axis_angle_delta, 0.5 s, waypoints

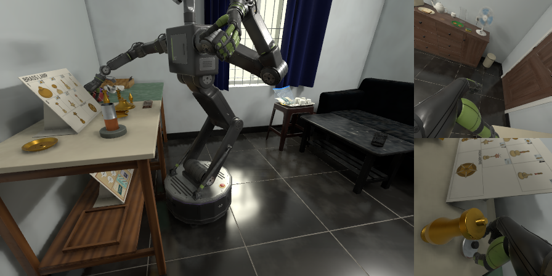R 497 -545 827, 19 -32 -93, 87 49 0, 22, tips 15 21 125, 16 73 125, 6 43 74, -10 40 66, -22 39 60. L 252 461 1163, 75 -32 -57, -17 -94 30, 96, tips 15 12 123, 21 -106 124, 4 -106 125, -13 -107 122, -28 -104 102. Base. Camera 678 989 1142, -55 -72 -42, -79 62 -1

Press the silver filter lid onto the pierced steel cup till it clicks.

right position: 0.2 0.0 -1.9; rotation: 0.09 -0.81 0.57 0.1; gripper: 2.4; thumb: 0.0 -0.1 0.0; index: 0.0 0.1 0.0; middle: 0.0 0.0 0.0; ring: 0.0 0.0 0.0; little: 0.0 0.0 0.0
left position: 0.0 0.0 0.0; rotation: -1.00 0.05 0.07 0.1
base: 0.0 0.0 0.0
